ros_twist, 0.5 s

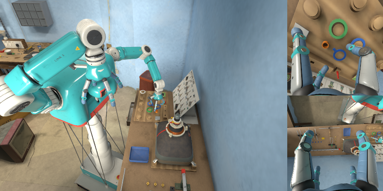R 365 -245 1418, 0 0 -100, 48 88 1, 126, tips 0 -73 123, 72 0 123, 0 72 123, -72 0 123. L 333 433 794, -6 2 -100, -98 -18 6, 64, tips 0 45 123, 92 0 112, 0 -33 115, -96 0 108. Base. Camera 706 -630 1806, -33 70 -63, 91 42 -1

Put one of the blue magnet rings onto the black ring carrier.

right_twist: {linear: {x: 0.000, y: 0.000, z: 0.000}, angular: {x: 0.00, y: 0.00, z: 0.00}}
right_gripper: {position: 0.126}
right_thumb: {thumb_x: 0.000, thumb_y: 0.000, thumb_z: 0.000}
right_index: {index_x: 0.000, index_y: 0.000, index_z: 0.000}
right_middle: {middle_x: 0.000, middle_y: 0.000, middle_z: 0.000}
right_ring: {ring_x: 0.000, ring_y: 0.000, ring_z: 0.000}
left_twist: {linear: {x: 0.005, y: -0.003, z: -0.016}, angular: {x: -0.04, y: -0.08, z: -0.19}}
left_gripper: {position: 0.034}
left_thumb: {thumb_x: 0.000, thumb_y: -0.032, thumb_z: -0.021}
left_index: {index_x: 0.000, index_y: 0.000, index_z: 0.000}
left_middle: {middle_x: 0.000, middle_y: 0.019, middle_z: 0.000}
left_ring: {ring_x: 0.000, ring_y: 0.000, ring_z: 0.000}
cmd_vel: {linear: {x: 0.000, y: 0.000}, angular: {z: 0.000}}
